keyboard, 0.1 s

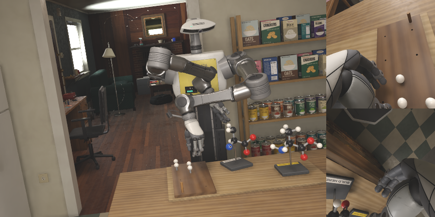R 262 433 1826, 33 39 -86, 36 79 49, 39, tips 14 23 134, 26 79 136, 7 79 136, -11 43 71. L 72 535 1643, -13 96 25, -47 -28 84, 37, tips 14 -24 134, 26 -77 135, 7 -77 135, -11 -43 71. Base. Camera 648, -2 19 98, 99 12 0

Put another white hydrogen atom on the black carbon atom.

R> x1 L> a6 f6 w3 k2 l1 x1
